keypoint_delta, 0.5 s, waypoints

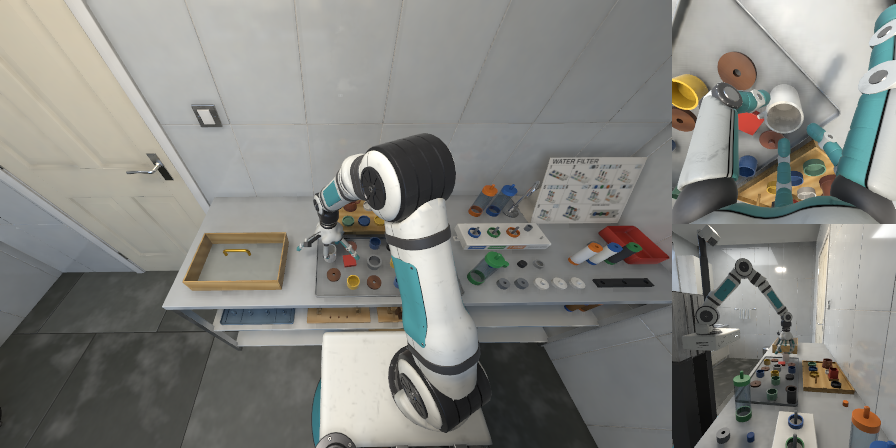R -24 740 494, 0 100 0, 17 0 98, 63, tips 0 -39 147, 113 -36 129, 23 32 147, -23 32 147, -112 -36 129. Base. Camera 820, 0 77 64, 100 0 0

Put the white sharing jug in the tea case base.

R500517500501501505499500496t500500500i499500501m500500500r500500500l500500500 B500500500
